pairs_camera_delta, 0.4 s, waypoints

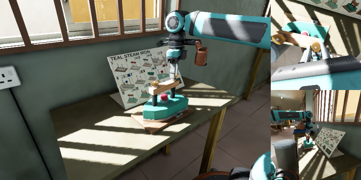R 180 -72 694, 4 89 44, 50 -40 77, 30. Camera 448, -5 -89 -44

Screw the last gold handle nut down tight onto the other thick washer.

position x=+1 y=+2 z=+1 rotation rx=+0.0 ry=-0.2 rz=-0.2 grip=+15
